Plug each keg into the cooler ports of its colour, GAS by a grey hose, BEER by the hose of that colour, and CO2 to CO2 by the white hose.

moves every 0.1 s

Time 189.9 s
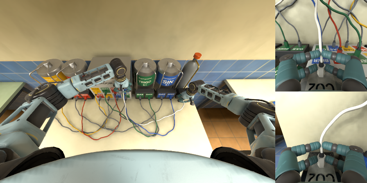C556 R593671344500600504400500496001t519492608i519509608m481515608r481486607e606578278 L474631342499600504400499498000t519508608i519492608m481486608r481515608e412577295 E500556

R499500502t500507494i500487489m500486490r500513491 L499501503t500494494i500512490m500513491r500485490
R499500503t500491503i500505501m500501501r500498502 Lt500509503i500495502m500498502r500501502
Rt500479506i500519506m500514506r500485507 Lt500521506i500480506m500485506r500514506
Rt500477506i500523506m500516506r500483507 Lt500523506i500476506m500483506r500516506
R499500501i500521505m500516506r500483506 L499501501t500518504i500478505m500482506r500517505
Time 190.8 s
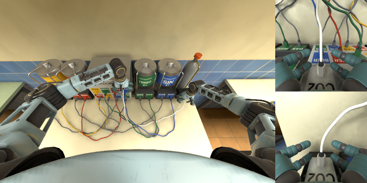C556 R593671343500600504400500496045t519470614i519531614m481530614r481469615e607578276 L474631341499600504400499498045t519530614i519469614m481469615r481531615e412577293 E500556

R499493497 L499491496
R499486495 L497482493
R500477490 L487477483
R500470483 L474478472
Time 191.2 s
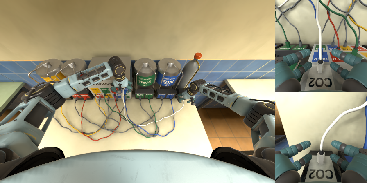C556 R593667341500600504400500496044t519470614i519530614m481530614r481470614e609576273 L473626338499600504400500498045t519530614i519469615m481469615r481530615e409575292 E500556

R500467473 L459487461
R499468465 L449495455
R499471460 L443502452
R499473458 L442503451
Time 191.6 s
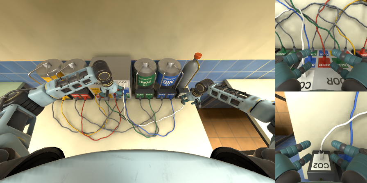C556 R593657332500600504400501496044t519470614i519530614m481530614r481470614e618568265 L458623325500600505400500498045t519530614i519469615m481469615r481530615e393573282 E500556

R499474457 L442504452
R500474457 L443504452
R500474456 L443503451
R500474457 L443503451
